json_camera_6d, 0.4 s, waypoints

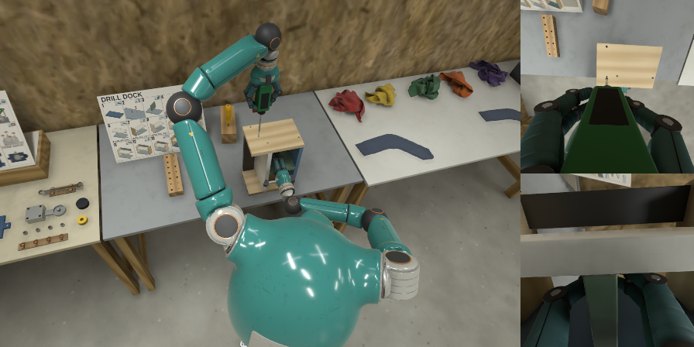R 58 -64 1395, -28 -79 55, 6 -59 -81, 9, tips 0 -14 145, 12 12 146, -12 12 146. L 6 -230 1088, -7 59 80, 96 -19 22, 35, tips 0 26 145, 12 -26 146, -12 -26 146. Base. Camera 1235, 7 -58 -81
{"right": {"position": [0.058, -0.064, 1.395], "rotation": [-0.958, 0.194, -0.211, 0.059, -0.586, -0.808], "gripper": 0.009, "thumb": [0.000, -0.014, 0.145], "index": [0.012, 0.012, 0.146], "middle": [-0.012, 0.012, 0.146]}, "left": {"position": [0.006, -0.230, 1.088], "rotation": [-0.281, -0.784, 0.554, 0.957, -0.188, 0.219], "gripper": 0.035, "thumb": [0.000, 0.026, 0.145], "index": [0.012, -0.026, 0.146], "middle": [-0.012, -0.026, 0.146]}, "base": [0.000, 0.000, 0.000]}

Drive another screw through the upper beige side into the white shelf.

{"right": {"position": [0.058, -0.064, 1.394], "rotation": [-0.958, 0.195, -0.211, 0.059, -0.586, -0.808], "gripper": 0.000, "thumb": [0.000, 0.026, 0.116], "index": [0.012, -0.021, 0.126], "middle": [-0.012, -0.022, 0.125]}, "left": {"position": [0.037, -0.219, 1.101], "rotation": [-0.281, -0.784, 0.553, 0.958, -0.192, 0.215], "gripper": 0.020, "thumb": [0.000, -0.018, 0.119], "index": [0.012, 0.012, 0.128], "middle": [-0.012, 0.010, 0.130]}, "base": [0.000, 0.000, 0.000]}
